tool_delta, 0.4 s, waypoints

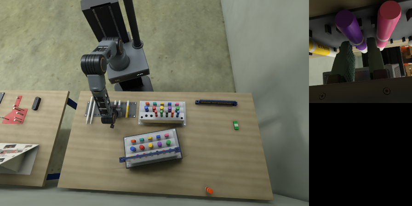R -328 1042 386, 3 79 62, -100 0 5, 21. Base. Camera 1934, -6 92 38, 100 6 0

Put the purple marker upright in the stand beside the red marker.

R503500504500500500479 B500500500
